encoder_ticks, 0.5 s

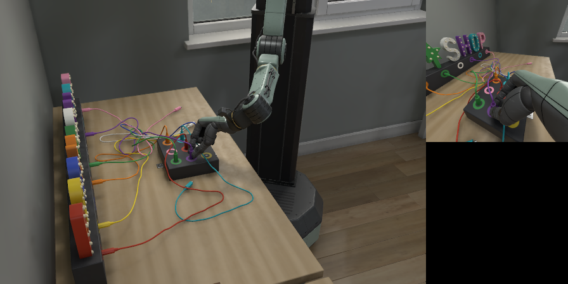R joints -2 21 66 -49 -95 151, 613 -178 75, 42 -44 -79, -73 -68 -1, 0, tips 20 44 148, 21 69 151, 8 54 76, -14 51 68. Torso joints 737. Base. Camera 1710 186 840, -82 -22 -53, -26 97 -1
2026,2284,2794,1486,964,3771,0,20,44,148,21,69,151,8,54,76,-14,51,68,737,0,0,2048

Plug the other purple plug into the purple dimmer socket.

2028,2291,2767,1492,978,3780,0,23,71,137,27,37,137,8,54,75,-14,51,67,737,0,0,2048
